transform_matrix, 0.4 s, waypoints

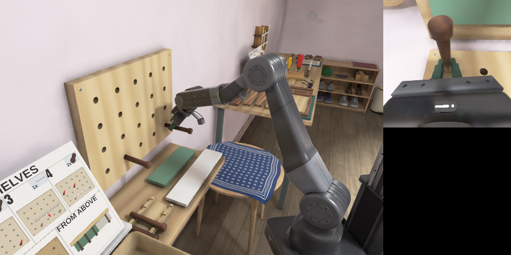R 489 -555 161, 41 -40 -82, 53 84 -14, 19. Base. Camera 544 546 743, -12 -87 -47, -99 12 2
matrix: -0.741 0.532 0.409 0.489 0.381 0.835 -0.396 -0.555 -0.552 -0.138 -0.822 0.161; gripper: 0.019
base: 0.000 0.000 0.000

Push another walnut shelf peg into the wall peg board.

matrix: -0.742 0.532 0.408 0.499 0.382 0.835 -0.395 -0.561 -0.551 -0.137 -0.823 0.160; gripper: 0.000
